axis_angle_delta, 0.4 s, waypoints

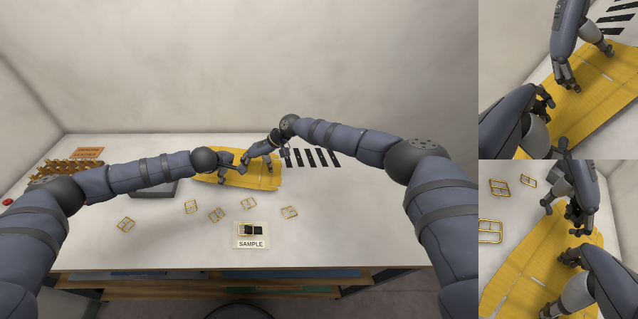R 610 -74 22, -4 -8 -100, 15 98 -9, 86, tips 15 -1 126, 21 98 126, 4 100 125, -12 101 122, -28 101 104. L 578 46 32, 7 -2 -100, -95 31 -7, 34, tips 15 -13 109, 15 -80 110, 7 -43 75, -10 -40 66, -22 -39 60. Base. Head 0 46. Camera 131 0 574, 69 0 -72, 0 -100 0

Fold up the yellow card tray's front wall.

right position: 0.1 0.0 0.2; rotation: 0.00 -0.44 -0.90 0.5; gripper: 9.3; thumb: 0.0 -0.6 -0.1; index: 0.0 0.2 0.0; middle: 0.0 0.0 0.0; ring: 0.0 0.0 0.0; little: 0.0 -0.1 0.0
left position: -0.1 0.0 0.0; gripper: 3.3; thumb: 0.0 0.0 0.0; index: 0.0 0.0 -0.1; middle: 0.0 0.0 0.0; ring: 0.0 0.0 0.0; little: 0.0 0.0 0.0
base: 0.0 0.0 0.0
